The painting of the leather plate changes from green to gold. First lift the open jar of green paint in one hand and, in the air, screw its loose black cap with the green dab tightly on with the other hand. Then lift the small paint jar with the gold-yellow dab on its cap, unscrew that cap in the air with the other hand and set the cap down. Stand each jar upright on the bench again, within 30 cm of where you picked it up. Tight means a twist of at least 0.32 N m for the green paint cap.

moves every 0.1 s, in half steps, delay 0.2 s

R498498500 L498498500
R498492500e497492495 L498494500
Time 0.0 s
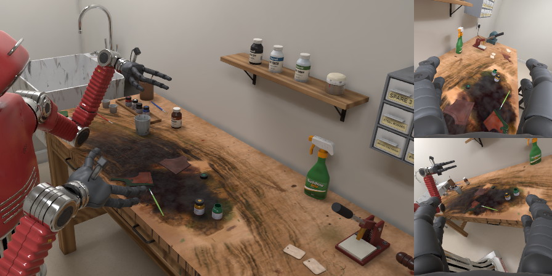C527 R457637468534526591580542458126t518426647i518574647m482574647r482426647e397688388 L464635628581518444448477418126t518574647i518426647m482426647r482574647e381695639

R498482500e490474486 L498482500e498486500
R498468502e485456481 L498468502e496472501
R496456499e483444481 L496456501e496460501
R496446499500500498500e486436484 L496448501e495452503
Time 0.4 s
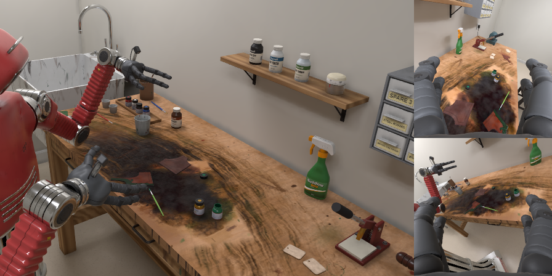C527 R457634468534526591580542458126t518426647i518574647m482574647r482426647e395683386 L464632628581518444448477418126t518574647i518426647m482426647r482574647e380691640

R498444500e490436486 L498444500500500498500e497448506
R500450500e491442491 L500448500e497452504
R500456500e491450494 L500456500e496458501
R500456500e491450494 L500456500e496456499
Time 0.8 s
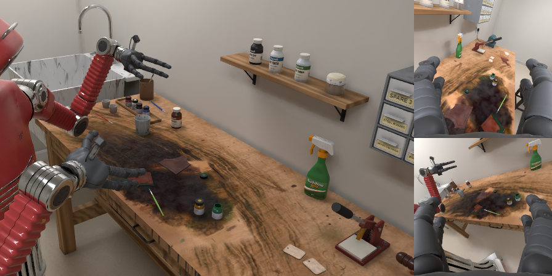C527 R457622468534525591581542458126t518426647i518574647m482574647r482426647e393670383 L464620628581517444448477418126t518574647i518426647m482426647r482574647e380681641

R498456500e490450496 L498456500e496456499
R498456500e490450496 L498456500e496456499
R498454500e493450495 L498454500e496456501
R500456500e495450495 L500456500e498456502
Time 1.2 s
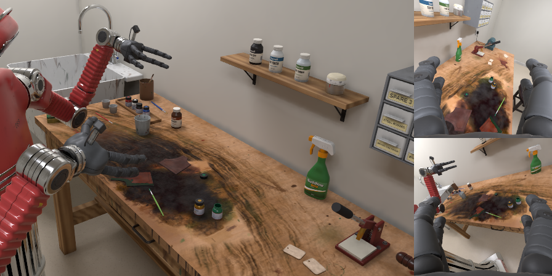C527 R457614468534525591581542458126t518426647i518574647m482574647r482426647e392659382 L464612628581517444448477418126t518574647i518426647m482426647r482574647e379672641

R500460500e492454497 L500460500e496460499
R500458500e492452497 L500460500e496458499
R498458500e492452497 L498458500500500502500e496458499
R498462500e490454496 L498462500e494460499
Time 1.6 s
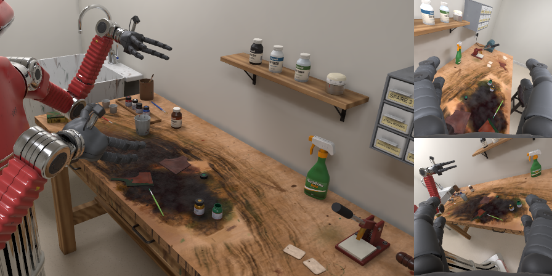C527 R457606468534525591581542458126t518426647i518574647m482574647r482426647e390649381 L464604628581517444448477418126t518574647i518426647m482426647r482574647e378663641

R500472500500500502500e486458496 L500470500e493468495
R500486500e489474494 Le493482495
R500494500e495488495
hold
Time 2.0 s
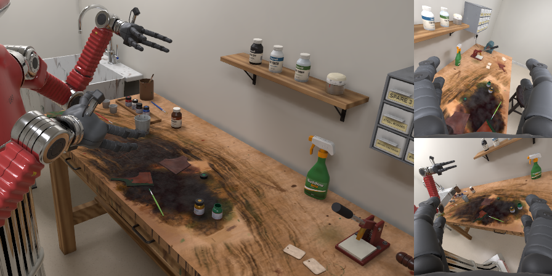C527 R457601468534526591580542458126t518426647i518574647m482574647r482426647e388641380 L464599628581518444448477418126t518574647i518426647m482426647r482574647e377656640

hold
hold
R504504503500502498500t500501500 L506502489502498502500t500499500i500501500m500501500r500499500
R513516506499502496500t500504500i500496500m500496500r500504500 L516510474503496507500t500496500i500504500m500504500r500496500
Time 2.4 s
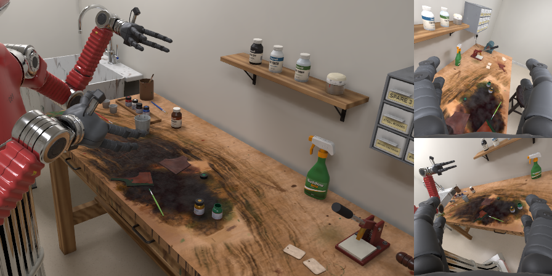C527 R457600468534526591580542458126t518426647i518574647m482574647r482426647e388641380 L464598628581518444448477418126t518574647i518426647m482426647r482574647e377656641

R523530510499504494500t500507500i500493500m500493500r500507500 L529524456506494513500t500492500i500508500m500508500r500492500
R532542513499504492500t500510500i500490500m500490500r500510500 L538532441507492517500t500490500i500510500m500510500r500490500
R540554518497506491500t500510500i500490500m500490500r500510500 L546540428509490522500t500490500i500510500m500510500r500490500
R546560519498508489500t500509500i500489500m500489500r500511500 L551544421508490524500t500492500i500510500m500510500r500490500
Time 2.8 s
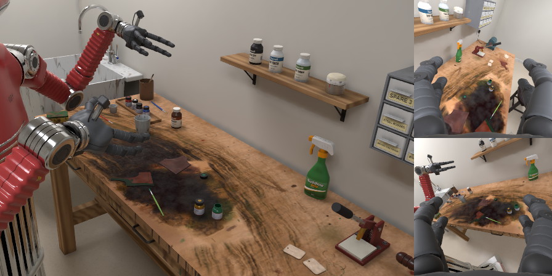C527 R462607470537525590581539456117t518433647i518567647m482567647r482433647e388644382 L470603620581527448453476415117t518566647i518434647m482434647r482566647e376655642

R548564520496508489500t500506500i500489500m500489500r500511500 L553544421509490522500t500494500i500511500m500511500r500489500
R550564520496508489500t500505500i500489500m500489500r500511500 L551542419511488522500t500495500i500511500m500511500r500489500
R548562520496508489500t500505500i500489500m500489500r500511500 L551542423511488522500t500494500i500511500m500511500r500489500
R544558519498508489500t500506500i500489500m500489500r500511500 L546538428509490520500t500493500i500511500m500511500r500489500e543432523
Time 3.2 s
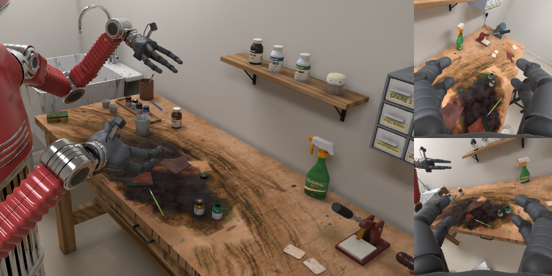C527 R474622474544524587581530450092t518444647i518552647m482552647r482448647e389651387 L482615601578546458466475409092t518556647i518448647m482448647r482552647e380646647

R538552518498508489500t500507500i500489500m500489500r500511500 L541534436507490517500t500493500i500511500m500511500r500489500e548438516
R534544515497506491500t500508500i500489500m500489500r500511500 L537530443506490515500t500492500i500512500m500512500r500488500e554448506
R532544513497506493500t500509500i500490500m500490500r500510500 L534530449506490515500t500492500i500512500m500512500r500488500e567480486
R536548516497506491500t500509500i500495500m500495500r500505500 L539534443506490515500t500491500i500505500m500505500r500495500e591526451
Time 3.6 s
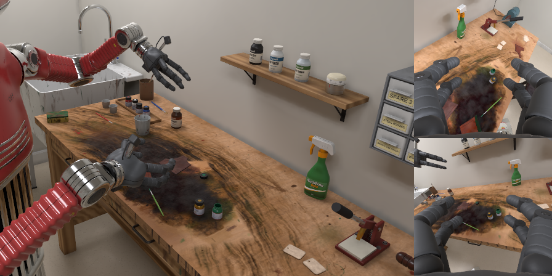C527 R481632478549522584581525447073t518451647i518541647m482541647r482459647e389657393 L490623590575557466475476406073t518548647i518459647m482459647r482541647e390632651

R542556519496508489500t500509500i500496500m500496500r500504500 L547538431507488517500t500491500i500505500m500505500r500495500e609542428
R548562520496508489500t500505500 L553542421509488520500t500491500i500504500m500504500r500496500e612526420
R550564520496508489500t500505500 L553542419511486522500t500495500e606508419
R548564520496508489500t500503499i500495499m500495499r500505499 L551544419511486522500t500495500r500498500
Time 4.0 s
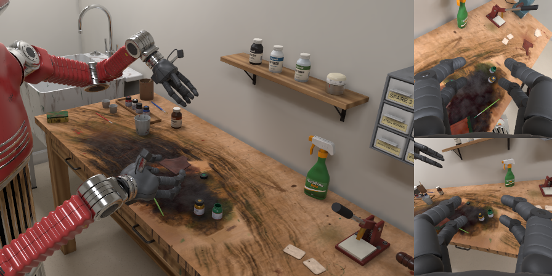C527 R491646482555521581580517442056t518462647i518534647m482534647r482466647e390663400 L501633574568570476487480403053t518536647i518468647m482468647r482532647e410637638

R547564522496510489500t500511498i500485497m500485497r500515497 L551544419511486520500t500496499i500505499m500505499r500495499
R548564520494510489500t500502500i500501500m500501500r500499500 L553544421511486518500t500489497i500515496m500515496r500485496
R549566522494510489500 L553544417513486520500t500499500i500501500m500501500r500499500
R547564524495508491500 L553546419513486520500t500501501i500496501m500496501r500504501
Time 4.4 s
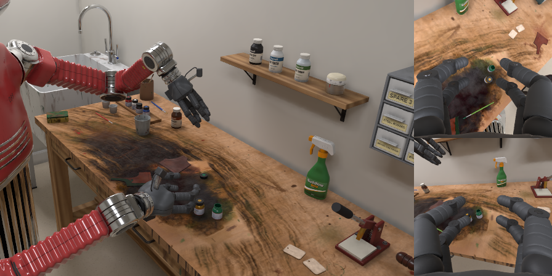C527 R502660486561519577577508437043t518469646i518528646m482528646r482472646e392668408 L512643558558581489500487401036t518528645i518477645m482477645r482523645e430638619

R542562527495508491500 L551546419511486520500e559470410
R533558532495506493500i500501500m500501500r500499500 L545550430510486516500e547466422
R526552539497506493500 L541554444508488513500i500498500m500498500r500502500
R519546544497504495500 L533564459506492511500
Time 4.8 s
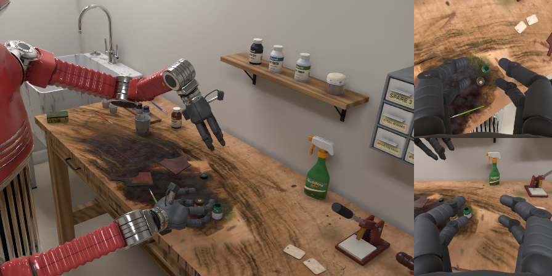C527 R510672491565518573574502433052t518466647i518534647m482534647r482466647e396672419 L522652544548588501510495401045t518531647i518470647m482470647r482530647e443633599

R513546549498504498500 L524568473505494507500
R506540552 L514574490502496502500
R499538557 L506578501
R497536556 L503582509
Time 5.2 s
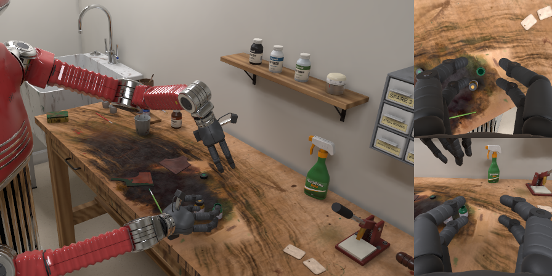C527 R514682501568517572573500431052t518466647i518534647m482534647r482466647e397674429 L527667537542590507515500401046t518531647i518469647m482469647r482531647e445634589

R498536552 L504580511500500500500
R499528542 L502570511
R499518532 L499550506
R497508520 L499526504
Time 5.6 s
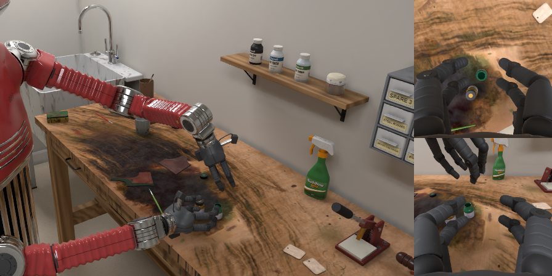C527 R514690512568517572573500431052t518466647i518534647m482534647r482466647e398676437 L528686539542591507515500401046t518531647i518469647m482469647r482531647e442640589

L497510504
hold
L498496500
hold
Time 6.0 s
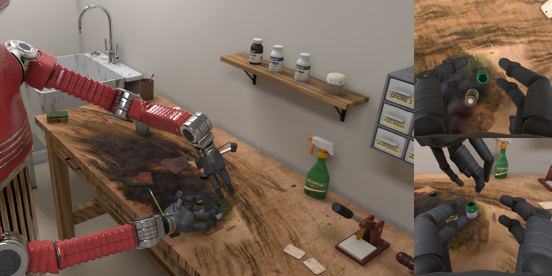C527 R514691514568517572573500431052t518466647i518534647m482534647r482466647e398676439 L528688540542591507515500401046t518531647i518469647m482469647r482531647e442642589

hold
hold
R498494500 L498492500
hold
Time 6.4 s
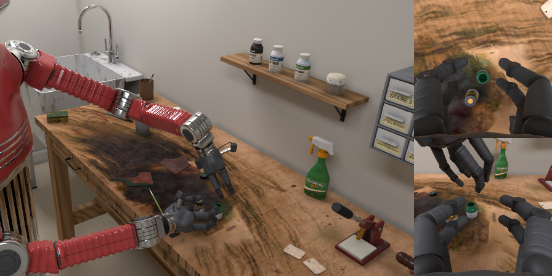C527 R514691514568517572573500431052t518466647i518534647m482534647r482466647e398676439 L528688540542591507515500401046t518531647i518469647m482469647r482531647e442642589

hold
hold
L498512500
R498496500 L498528500
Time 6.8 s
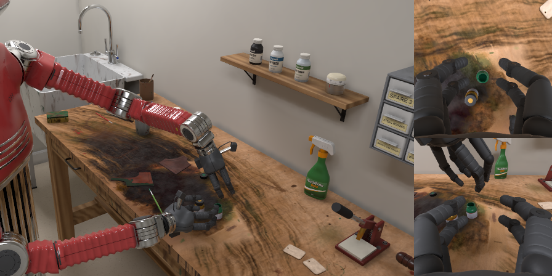C527 R514691514568517572573500431052t518466647i518534647m482534647r482466647e398676439 L528688540542590507515500401046t518531647i518469647m482469647r482531647e442641589

L496540499e491522491
L496544501
L496542499
L498530500
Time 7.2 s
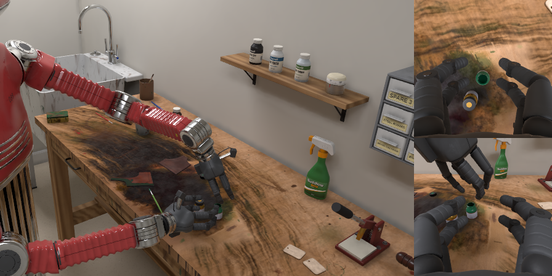C527 R514691514568517572573500431052t518466647i518534647m482534647r482466647e398676439 L528696540542591507516500401046t518531647i518469647m482469647r482531647e440645588

L498526500
L498524500
L498514500
hold
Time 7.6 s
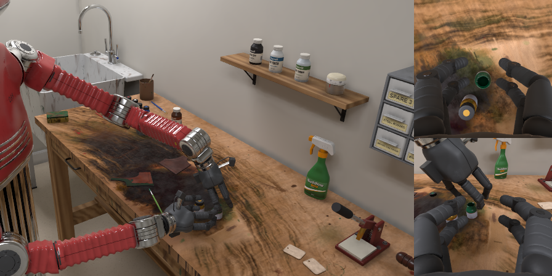C527 R514691514568517572573500431052t518466647i518534647m482534647r482466647e398676439 L528702540542591507515500401046t518531647i518469647m482469647r482531647e439647587

hold
Lm500510500r500490500
Lm500513499r500487499
Lm500517496r500483496
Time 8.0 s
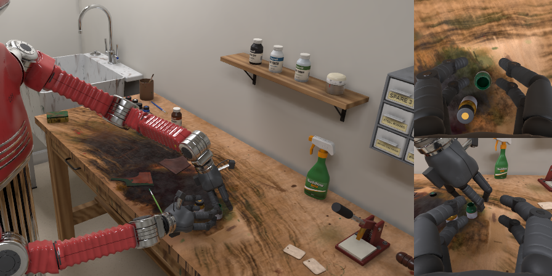C527 R514691514568517572573500431052t518466647i518534647m482534647r482466647e398676439 L528703540542591507515500401046t518531647i518469647m482473647r482527647e439647587

Lm500517495r500483495
Lm500517494r500483494
Lm500516493r500484493
Lm500516493r500484493
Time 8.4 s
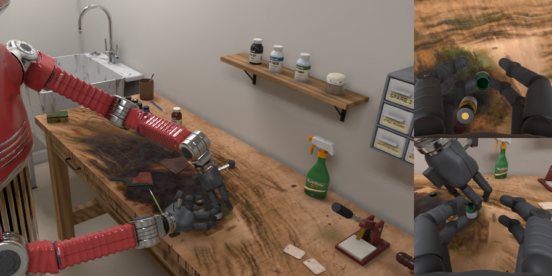C527 R514691514568517572573500431052t518466647i518534647m482534647r482466647e398676439 L528703540542591507515500401046t518531647i518469647m482483645r482517645e439647587

hold
hold
L498478500
L498458500
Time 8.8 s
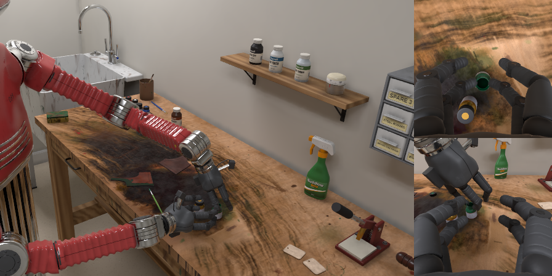C527 R514691514568517572573500431052t518466647i518534647m482534647r482466647e398676439 L528703540542591507515500401046t518531647i518469647m482483645r482517645e439647587

L500436500
L498424500
L498412500
L498412500
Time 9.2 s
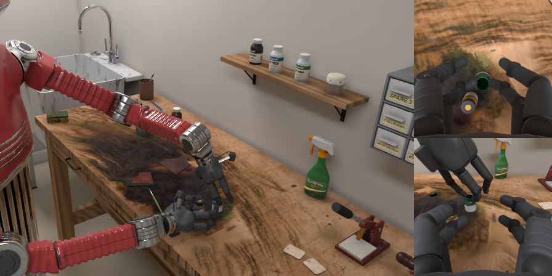C527 R514691514568517572573500431052t518466647i518534647m482534647r482466647e398676439 L528692540542590507515500401046t518531647i518469647m482483645r482517645e441643589

L498416500500500502500e514472500
L496422497500504502500e512474498
L495434491500510502500
L494446487502516502500
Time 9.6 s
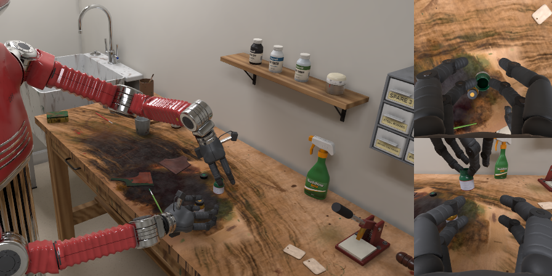C527 R514691514568517572573500431052t518466647i518534647m482534647r482466647e398676439 L528673539542591506513500401046t518531647i518469647m482483645r482517645e444637590

L491462480501524504500
L488476474501532506500
L486484472501538506500
L485488469501540506500
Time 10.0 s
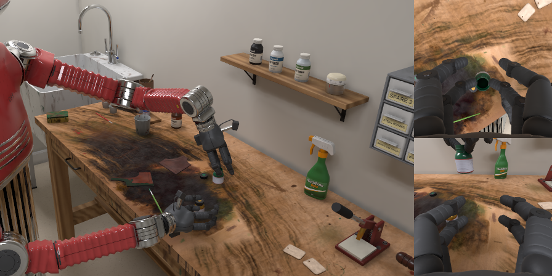C527 R514691514568517572573500431052t518466647i518534647m482534647r482466647e398676439 L526667534539592499495501400046t518531647i518469647m482483645r482517645e445633590

L485490469499540504500
L487490470498538502500
L487490470498540502500
L485490469498540502500
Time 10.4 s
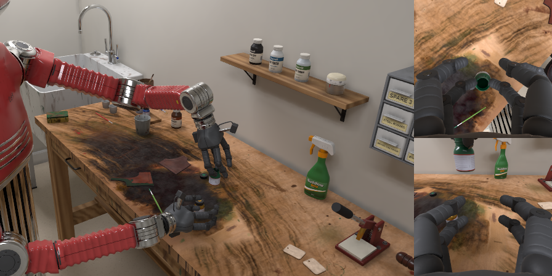C527 R514691514568517572573500431052t518466647i518534647m482534647r482466647e398676439 L523665528535593488467500406046t518531647i518469647m482483645r482517645e446632590

L485492469498540500500e501504494
L485492469498540500500
L485492469496540497500
L487488470497540495500
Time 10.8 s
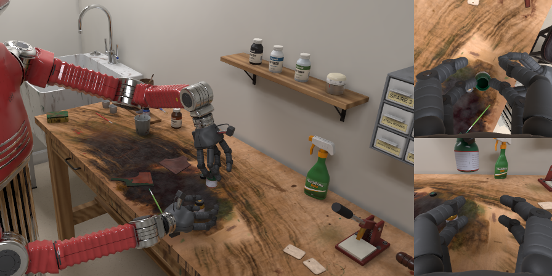C527 R514691514568517572573500431052t518466647i518534647m482534647r482466647e398676439 L521664522530593479443499418046t518531647i518469647m482483645r482517645e446632589

L486492472497538495500
L488492472496536497500
L489502478496528497500
L492510485496520497500
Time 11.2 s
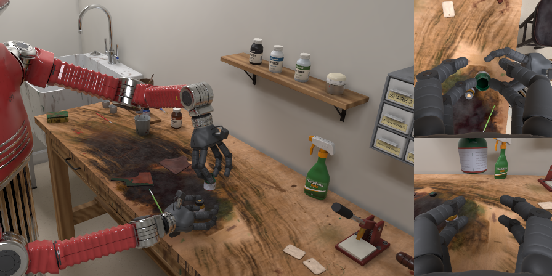C527 R514691514568517572573500431052t518466647i518534647m482534647r482466647e398676439 L518663515525592469423499437046t518531647i518469647m482483645r482517645e446631588

L493524491498512498500
L497530495498506498500
L496538497
L498542500
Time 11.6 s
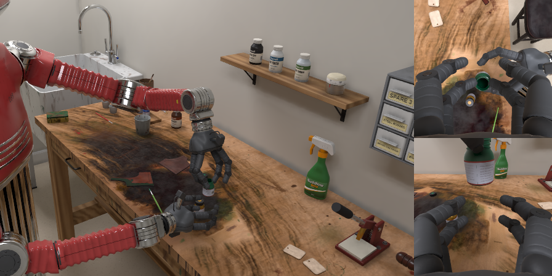C527 R514691514568517572573500431052t518466647i518534647m482534647r482466647e398676439 L517669512523591465416500445046t518531647i518469647m482483645r482517645e446633588

L498540502
L498532500
L498520502
hold
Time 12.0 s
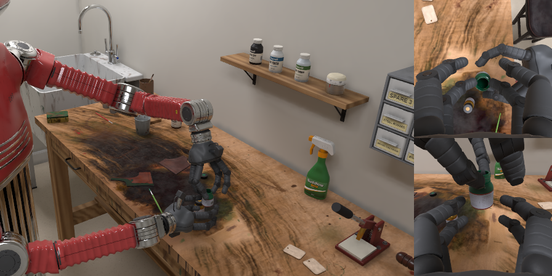C527 R514691514568517572573500431052t518466647i518534647m482534647r482466647e398676439 L517676512523591465416500445046t518531647i518469647m482483645r482517645e444637588

hold
L498496500
Rt500502500i500498500m500498500r500502500
R498496502t500505500i500495500m500495500r500505500
R495496503t500505500
Rt500506500i500494500m500494500r500506500
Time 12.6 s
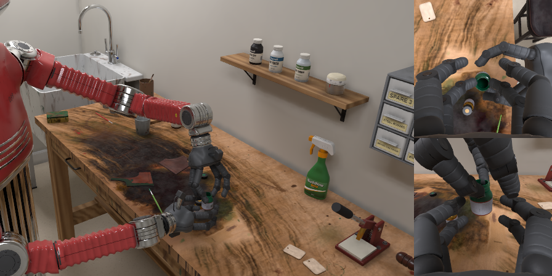C527 R514691514568517572573500431050t518467647i518533647m482533647r482467647e398676439 L517678512523591465416500445046t518531647i518469647m482483645r482517645e444638588

Rt500506500i500494500m500494500r500506500
Rt500506500i500494500m500494500r500506500
Rt500506500i500494500m500494500r500506500
Rt500506500i500494500m500494500r500506500
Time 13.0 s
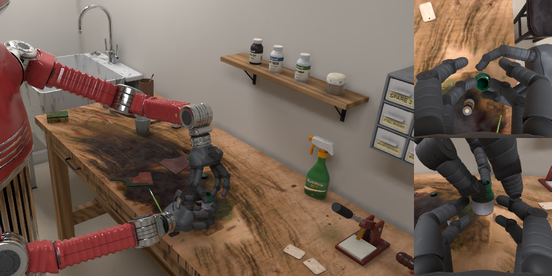C527 R513691514568517572573500431036t518474647i518526647m482526647r482474647e398676439 L517678512523591465416500445046t518531647i518469647m482483645r482517645e444638588

Rt500501500i500499500m500494500r500506500
Rm500494500r500506500
Rm500494500r500506500
Rm500494500r500506500
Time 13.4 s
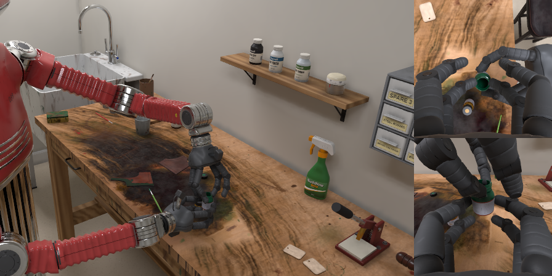C527 R513691514568517572573500431031t518477647i518524647m482520647r482480647e398676439 L517678512523591465416500445046t518531647i518469647m482483645r482517645e444638588

Rm500494500r500506500
Rm500494500r500506500
Rm500494499r500506499
Rm500494499r500506499
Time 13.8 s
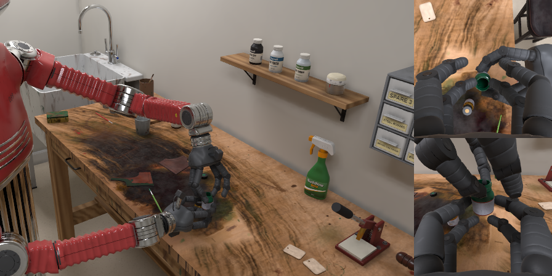C527 R513691514568517572573500431032t518477647i518524647m482512647r482488647e398676439 L517678512523591464416500445046t518531647i518469647m482483645r482517645e444638588

Rm500494500r500506500
hold
Rt500514495i500481493m500485492r500515492
Rt500525489i500465484m500470480r500530480
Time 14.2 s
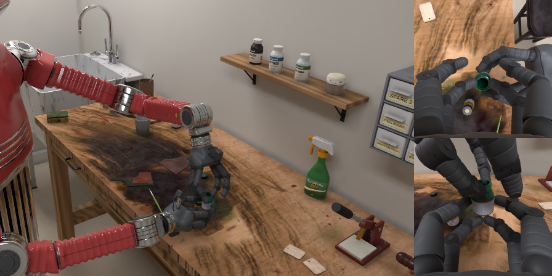C527 R513691514568517572573500431031t518477647i518524647m482507647r482493647e398676439 L517678512523591464416500445046t518531647i518469647m482483645r482517645e444638588

Rt500534482i500455473m500461467r500539467
Rt500532483i500456474m500462469r500538469
Rt500532483i500456474m500462470r500538470
hold
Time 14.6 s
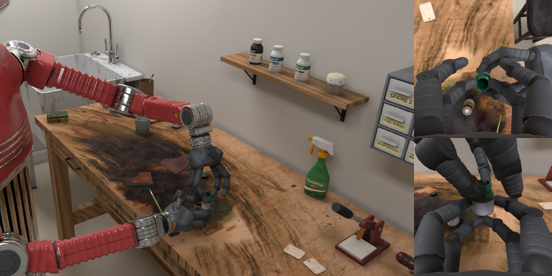C527 R513691514568517572573500431026t518480646i518522646m482505645r482496645e398676439 L517678512523591464416500445046t518531647i518469647m482483645r482517645e444638588

hold
Lm500508497r500492497
L498494500m500501500r500499500
L498480500t500501500i500499500m500499500r500501500
L498462502
L499442504500498502500t500502500i500498500m500500499e508482499
L496438512499490506500t500502500i500497500m500495501r500505501e508480499
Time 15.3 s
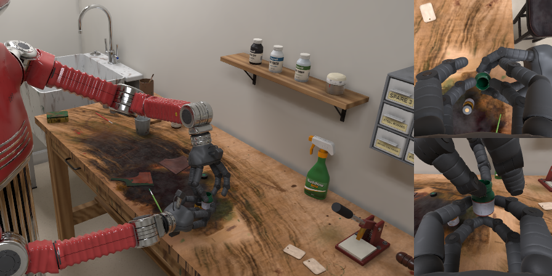C527 R513691514568517572573500431026t518480646i518522646m482505645r482496645e398676439 L517673513523591465417500445048t518532647i518469647m482482645r482518645e444636589

L495456532498470514500t500501500i500499500m500490501r500510501
R498496502 L495478558498450524500t500499500m500489502r500511502
L494504576497434530500t500498500i500502500m500491501
L495512580497426532500t500498500r500505501
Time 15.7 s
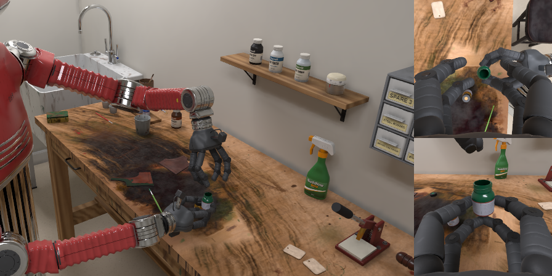C527 R513691514568517572573500431026t518480646i518522646m482505645r482496645e398676439 L516666521520593469434489425050t518533647i518467647m482473646r482527646e445633591

L495516582499424530500
L495514582500424528500
L495516584502420527500e488512524
L495516584502418527500e488512522
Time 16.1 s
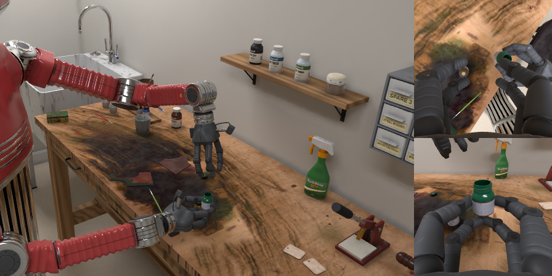C527 R513691514568517572573500431026t518480646i518522646m482505645r482496645e398676439 L516669536516596476479480404047t518531647i518469647m482470646r482530647e443634597

L493516582502420525500e489510520
L495514584505420521500
L495516584507420519500
L495516584507418517500
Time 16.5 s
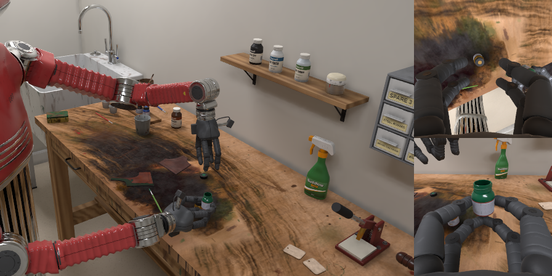C527 R513691514568517572573500431026t518480646i518522646m482505645r482496645e398676439 L515673554510598485539483410047t518531647i518469647m482470646r482531647e440636602

L495516582508418515500
L493516582510420514500
L494520580510424512500
L496528574509432507500e488512510
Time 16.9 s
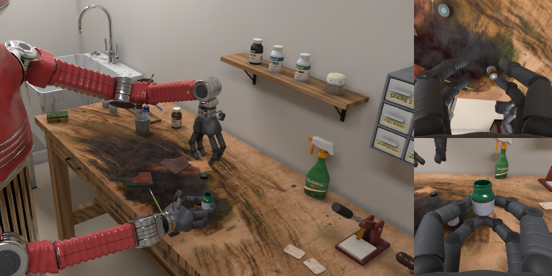C527 R513691514568517572573500431026t518480646i518522646m482505645r482496645e398677439 L514677572503600495585494447047t518531647i518469647m482470646r482531647e438636607

L498544566505446505500
L497558558504458503500
L498566554502468500500
L498566548502474500500
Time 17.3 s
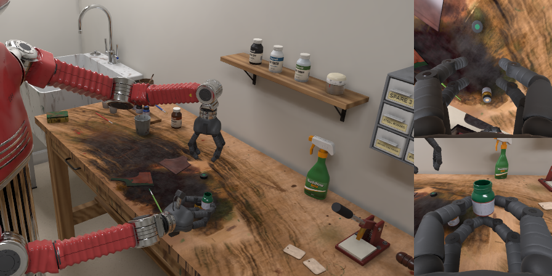C527 R513691514568517572573500431026t518480646i518522646m482505645r482496645e398676439 L513686586500600500599500485047t518531647i518469647m482470646r482531647e435639609

L500552538500480500500
L498536526500486498500
L498516514500492498500
hold
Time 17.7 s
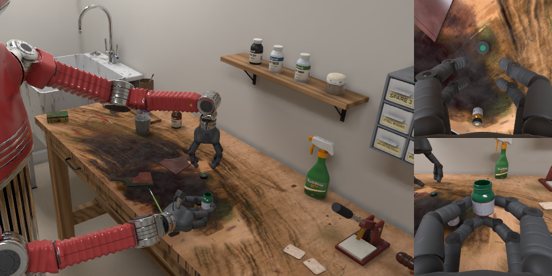C527 R513691514568517572573500431026t518480646i518522646m482505645r482496645e398676439 L513698595500600500600500501047t518531647i518469647m482470646r482531647e433642611

hold
hold
L498512500t500498500i500503500m500502500r500497500
L498528500t500493498i500510498m500509498r500490498
